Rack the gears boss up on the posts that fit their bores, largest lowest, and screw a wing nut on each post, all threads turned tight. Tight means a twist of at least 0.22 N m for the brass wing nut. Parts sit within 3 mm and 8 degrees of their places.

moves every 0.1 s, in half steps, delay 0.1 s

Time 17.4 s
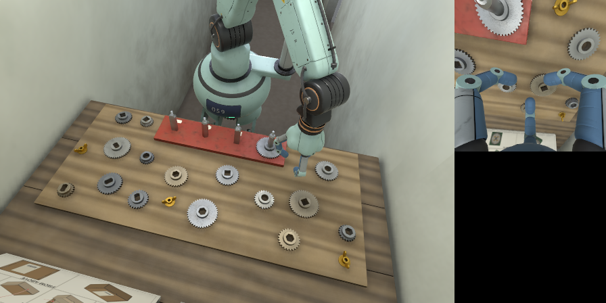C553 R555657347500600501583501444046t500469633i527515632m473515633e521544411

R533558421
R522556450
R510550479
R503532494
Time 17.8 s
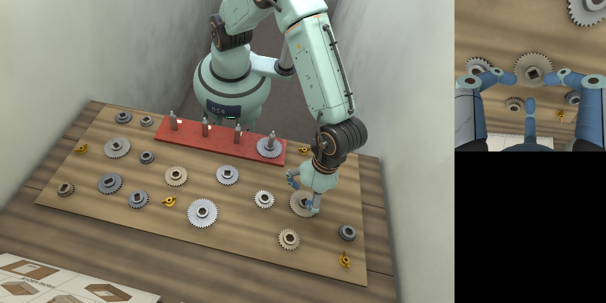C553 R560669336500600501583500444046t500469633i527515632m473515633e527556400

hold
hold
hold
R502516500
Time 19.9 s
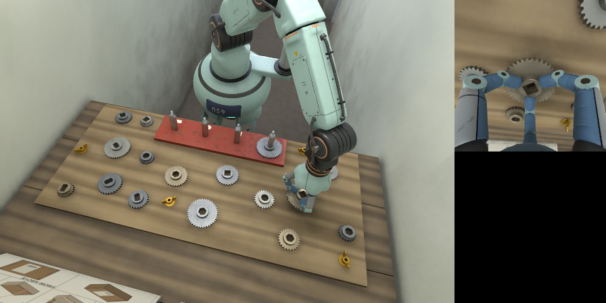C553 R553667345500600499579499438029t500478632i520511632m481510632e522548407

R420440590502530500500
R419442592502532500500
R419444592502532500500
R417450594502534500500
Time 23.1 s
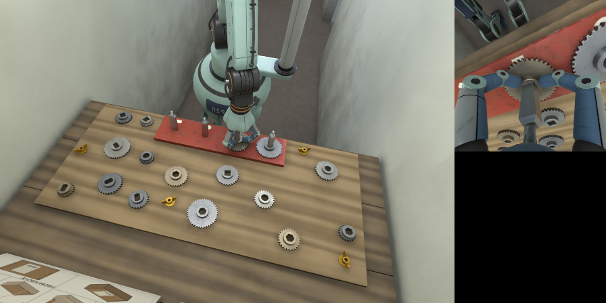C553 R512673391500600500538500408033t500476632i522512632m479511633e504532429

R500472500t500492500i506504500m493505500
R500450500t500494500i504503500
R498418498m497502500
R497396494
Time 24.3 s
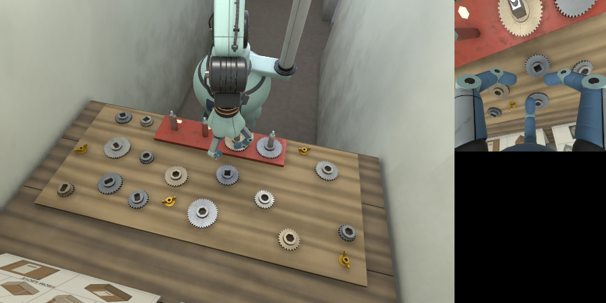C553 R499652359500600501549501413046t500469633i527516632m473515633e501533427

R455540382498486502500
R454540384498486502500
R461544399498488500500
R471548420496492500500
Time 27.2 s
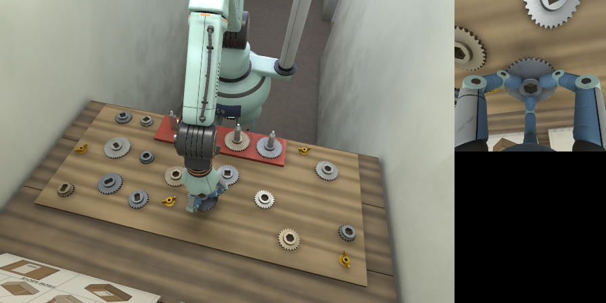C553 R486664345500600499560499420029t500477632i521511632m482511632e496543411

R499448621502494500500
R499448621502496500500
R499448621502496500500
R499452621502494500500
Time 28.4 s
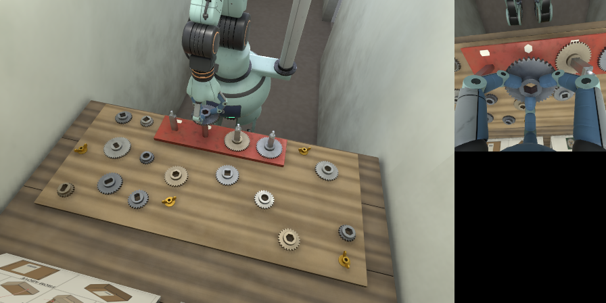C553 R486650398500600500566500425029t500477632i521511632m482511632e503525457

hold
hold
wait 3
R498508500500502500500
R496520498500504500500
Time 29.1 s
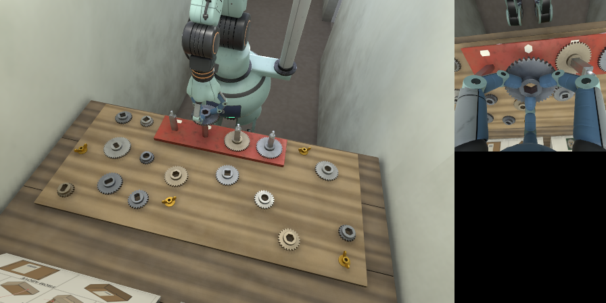C553 R486651398500600500566500425029t500477632i521511632m482511632e503525456

R496526496
R498528498
R500532500
R500538502
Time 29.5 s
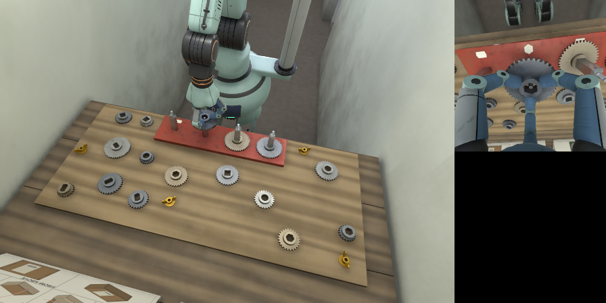C553 R485657397500600500565500424029t500477632i521511632m482511632e501526449

R500550500i480490486m517488486
R500560500
R500556500
R500544500
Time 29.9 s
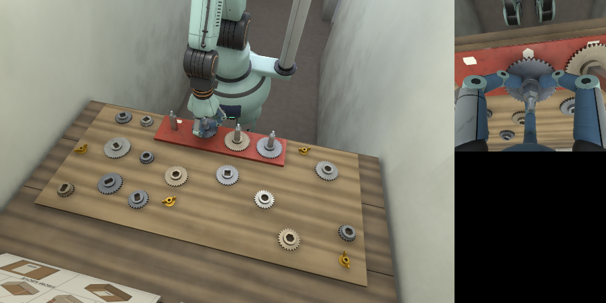C553 R485669397500600500565500424029t500477632i521511632m482510632e497530436

R500524502
R500506502
hold
R500498500
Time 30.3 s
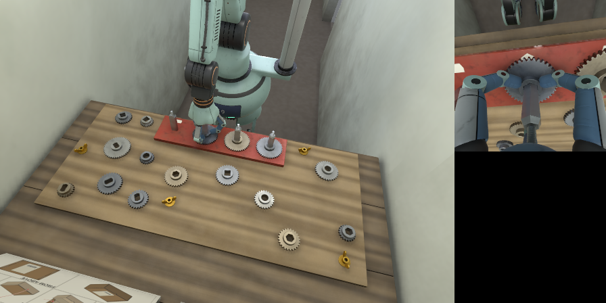C553 R485674397500600500565500424029t500477632i521512632m481510632e496531432

R500500500t500510494i484492490m514491490
Rt500504498i494497497m505497497
R500498500t500499500i501500500m499500500
R500496500t500497500i503502500m497502500
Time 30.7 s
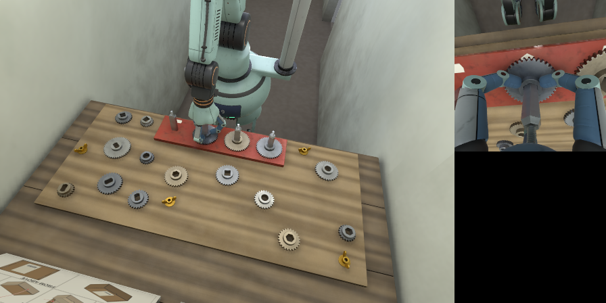C553 R485674397500600500565500424030t500477632i521512632m481511632e496531432

R500490500t500495500i504502500m496502500
R500470500t500492500i506504500m493505500
R498446500t500494500i504503500m494504500
R496414502
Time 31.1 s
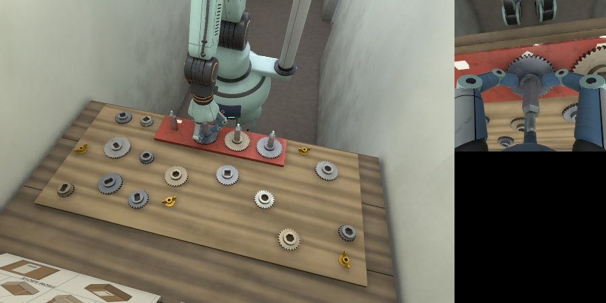C553 R485665397500600500565500424046t500469632i527516632m474515632e498528440

R490396499t500500501
R474408497500502500500i500500501
R454434493
R421466485502502500500
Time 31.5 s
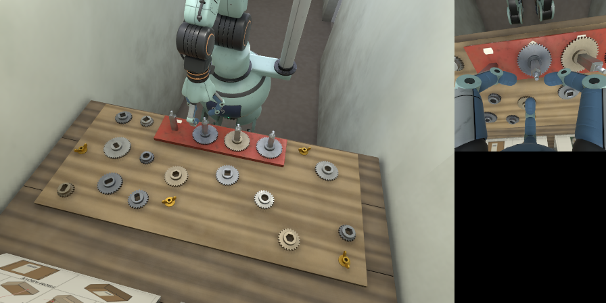C553 R479648397500600499564499423047t500469633i527516633m473516632e503525456

R390486478502502500500
R374502476502504500500
R368510475500504502500
R370526476500504502500
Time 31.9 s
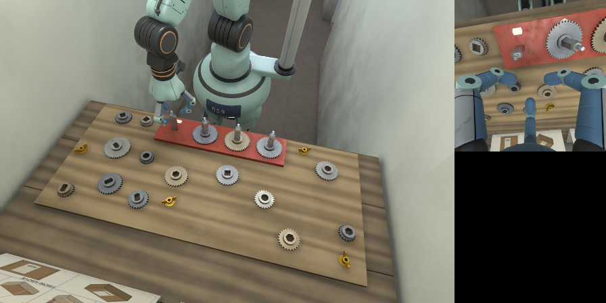C553 R454647392501600500562499422046t500469633i527516633m473516632e496527444

R372542478500504502500
R374550476500504502500
R376552478500504504500
R388554480500504504500
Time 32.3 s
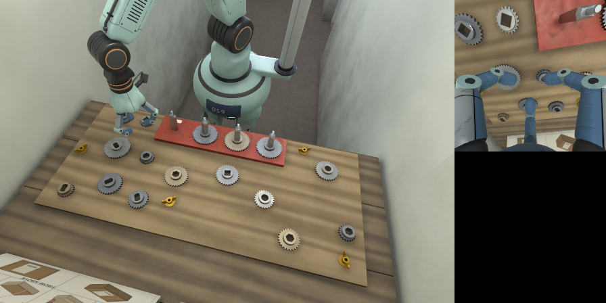C553 R424658387501600500560499420046t500469633i527516633m473516632e478536429

R403556481
R437556489500502502500
R470552495
R492532497
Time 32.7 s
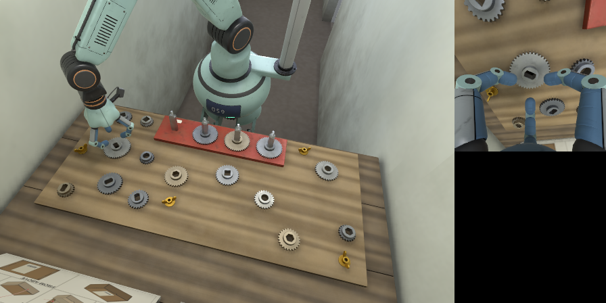C553 R412669385501600500559500419046t500469633i527516633m473516632e465546422

hold
hold
hold
R502518498
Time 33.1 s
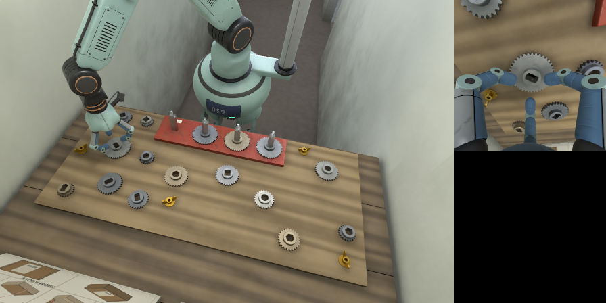C553 R412670385500600500559500419046t500469633i527516633m473516632e465546422

R502536496t500503500i495497500m504498501
R500538498
R500532500
Rt500506500i495497500m505497500
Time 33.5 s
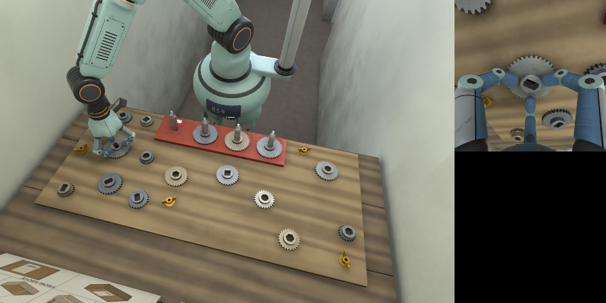C553 R412677385500600500559500419039t500472633i523513633m476514633e462550419

R500506500i495497500m505497500
Rt500505500i500500499
Rt500498500i501501500m505497500
Rt500501498i495497497m504497497
Rt500508495i485492492m511493492
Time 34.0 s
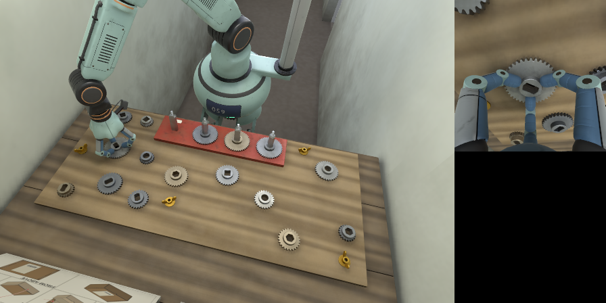C553 R412677384500600500559500419033t500475633i522513633m481512633e462550419

Rt500514492i479488486m518489486
Ri481489487
R500496500t500509495i486491491m514493491
R506478503500498500500
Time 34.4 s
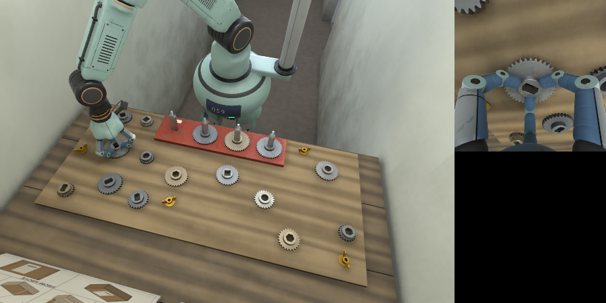C553 R412678385500600500559500419029t500476632i520511632m481510632e462550419

R517456508500494500500t500510494i485491490m515493490
R544436519500486500500t500512493i482490489m516491489
R569426530500474500500t500513492i480489487m518490487
R586424538500464500500t500514491i480489485m519490486
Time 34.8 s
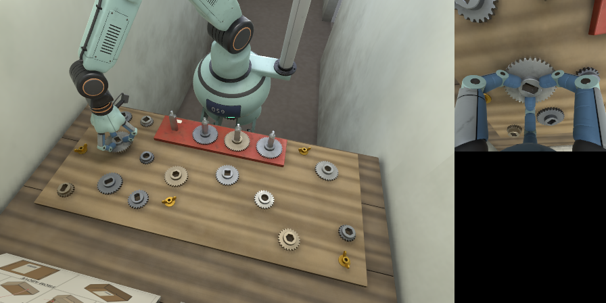C553 R421666388500600500567500426029t500477632i520511632m482510632e472541425

R592428540500458500500
R594432541502456500500
R596440541502454498500
R598458543502454498500
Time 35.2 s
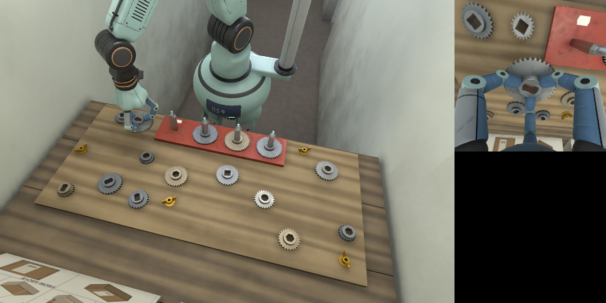C553 R439653396499600500585501447029t500477632i520511632m482510632e491529440

R596480541500458498500
R577498533500470498500
R552508522500482498500
R525508511
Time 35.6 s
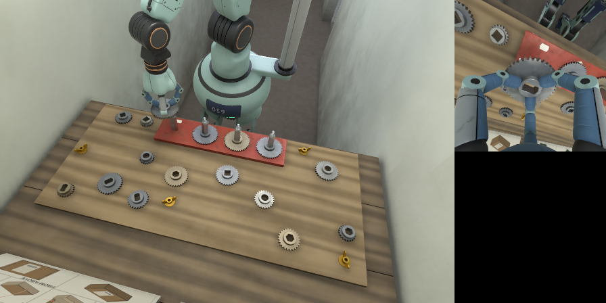C553 R458650404500600500596500472029t500477632i520511632m482510632e501526450

hold
R500498500500498500500
hold
R500500498
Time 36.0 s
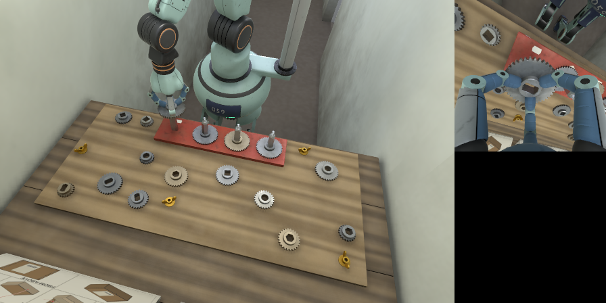C553 R459650404500600500597500474029t500477632i520511632m482510632e501526450

R500510498500502500500
R498522498
R498528498
R500530498
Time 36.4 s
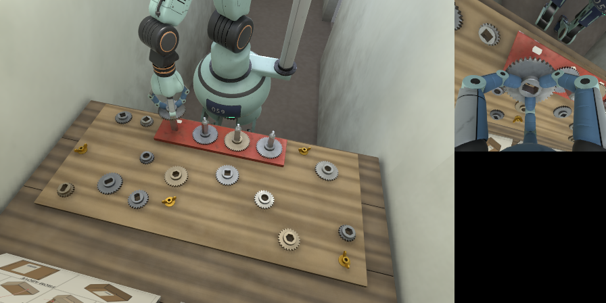C553 R458654404500600500596500473029t500477632i520511632m482510632e498526447

R500532500
R500538500
R500550500
R500558500
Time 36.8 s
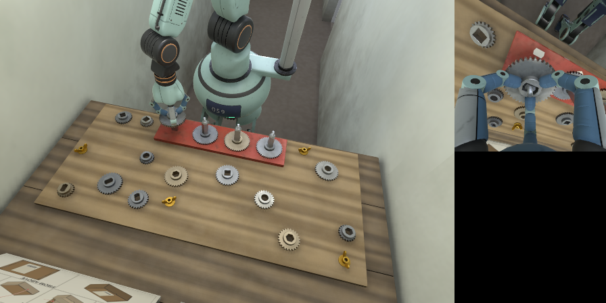C553 R458662403500600500596500473029t500477632i520512632m482510632e493529440

R500554500
R502542500500500500500
R502522502
R500506502
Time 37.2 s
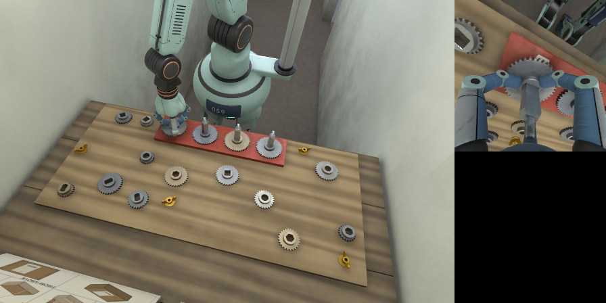C553 R458674404500600500596500473029t500477632i520512632m481510632e487533432

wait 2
Rt500507496i489493493m510495494
Rt500501500i499500500m501500500
R500496500t500498500i502501500m498501500
R500492500t500496500i503502500m497502500
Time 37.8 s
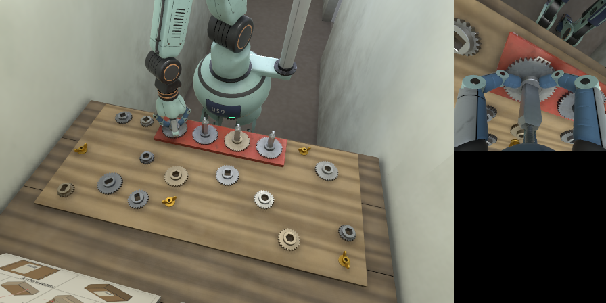C553 R458674404500600500596500473031t500476632i521512632m481511632e487533432

R500472500t500492501i506503500m493504500
R500448500t500493500i506503500m493504500
R500418498t500497500i504502500m495503500
R497396494
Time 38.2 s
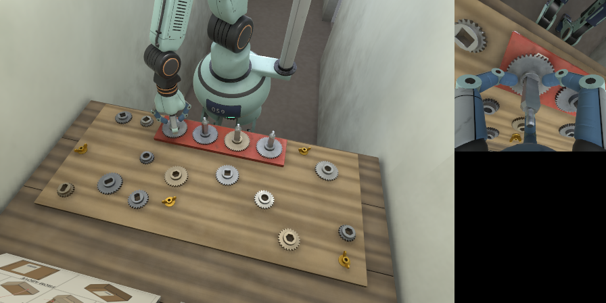C553 R458662403500600500596500473046t500468632i527515632m474515632e494528441

R487404487
R475428473
R454462447
R436494423
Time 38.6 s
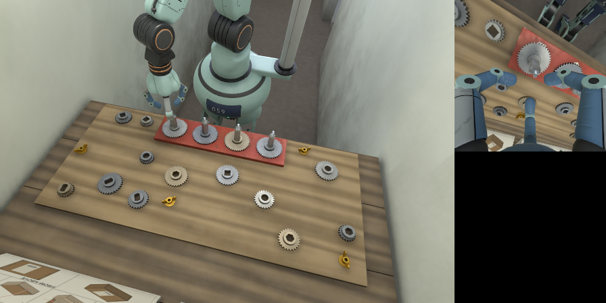C553 R454647399500600499596500473046t500469632i527515632m473515632e498527447

R424518407500498500500
R420532405500496500500
R420538405
R420540405
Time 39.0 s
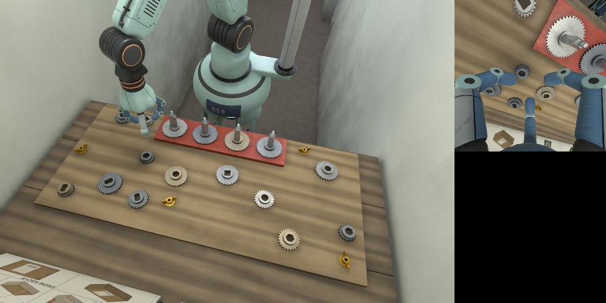C553 R436652377501600501597500475046t500469632i527515632m473515632e482535428

R420540405498498502500
R420540405
R431544418498498502500
R445548434
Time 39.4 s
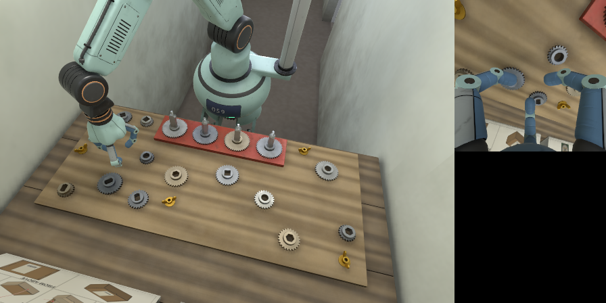C553 R419661358501600501597500476046t500469632i527515632m473515632e469550413

R466550458
R486548480
R496530496
hold
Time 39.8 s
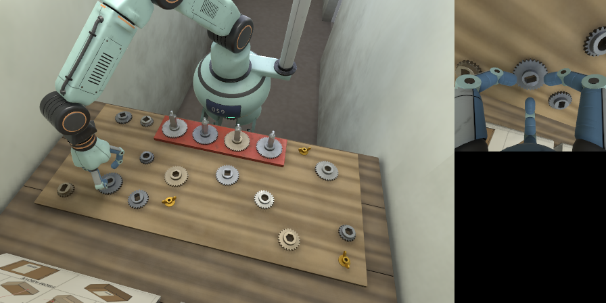C553 R415670352500600500597500476046t500469632i527515632m473515632e464559407

hold
hold
R503516492
R506532487t500504500i496498500m504498500
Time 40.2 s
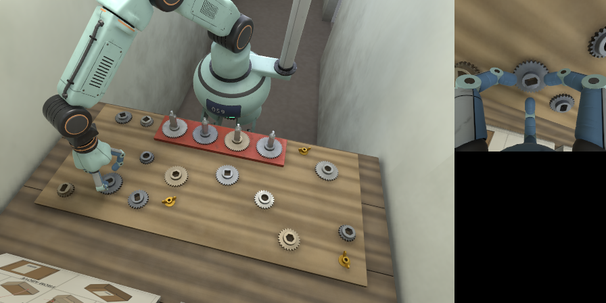C553 R415672352500600500597500476046t500469632i527515632m473515632e463559406

R503536488
R500530496i496498500
R500518500t500505500i496498500m504498500
Ri496498500m504498500
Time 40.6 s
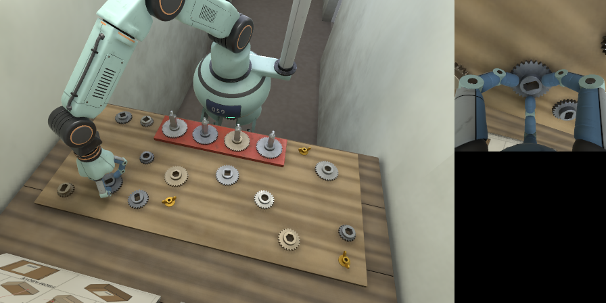C553 R415678351500600500597500476038t500473632i523514632m477513632e462563404

Rt500504500i496498500m504498500
Rt500498500i500500501m504498500
Rt500498500m501500500
Rt500505497i492495496m507496496
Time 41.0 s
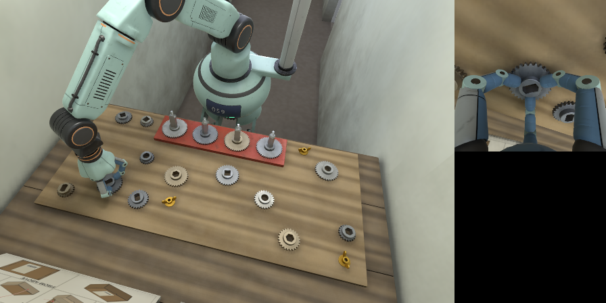C553 R415678351500600500597500476033t500474632i521512632m480511633e462563404

Rt500512494i484491490m515491490
Rt500516491i479488485m520489485
R500496500t500514492i481489486
R505478507500502500500
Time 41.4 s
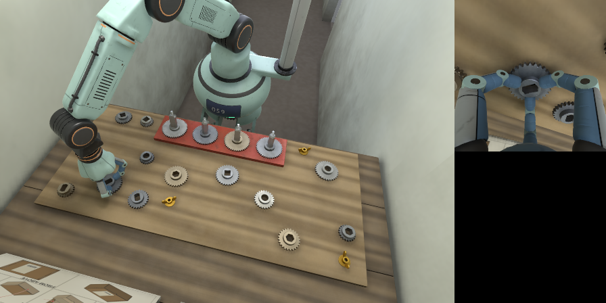C553 R415678351500600500597500476029t500477632i520511632m481511631e462563404

R514458518500504500500
R533446544500514500500
R555442568500526500500
R567444582500534500500
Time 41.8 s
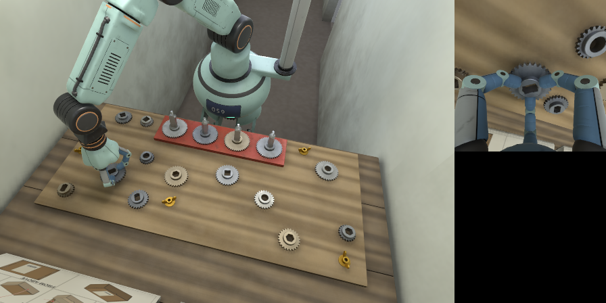C553 R424666361499600500593500463029t500477632i520511632m482511631e469551412

R573448588500540498500
R573450590500544498500
R573450590502546498500
R574450593502548498500
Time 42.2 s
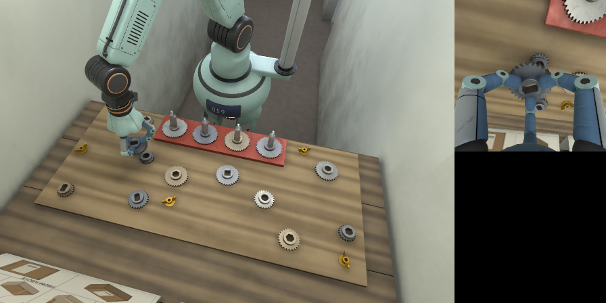C553 R438657378500600499579500438029t500477632i520511632m482511631e482536428

R574454593502546498500
R571466590502542498500
R567480586502536498500
R555496568500526498500
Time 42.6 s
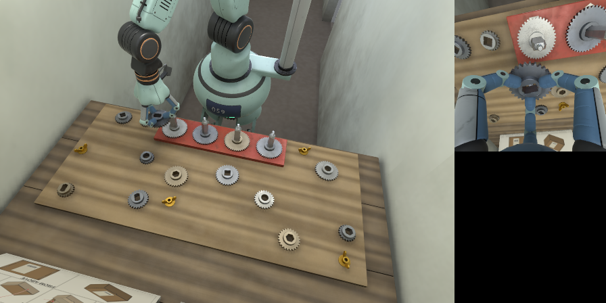C553 R455649399500600499554500416029t500477632i520511632m482511631e497527445

R537506546500516500500
R518506522502508500500
R505502507
hold
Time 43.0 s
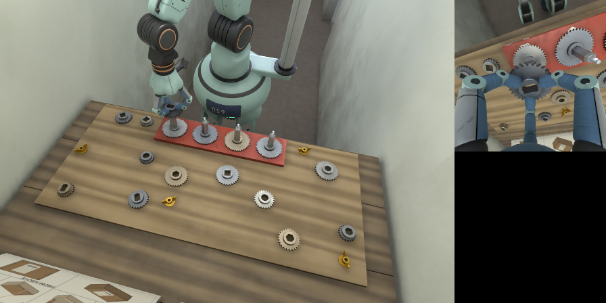C553 R458650403499600500549500413029t500477632i520511632m482511631e501526450

hold
R500512502500502498500
R500526504500504498500
R500532502
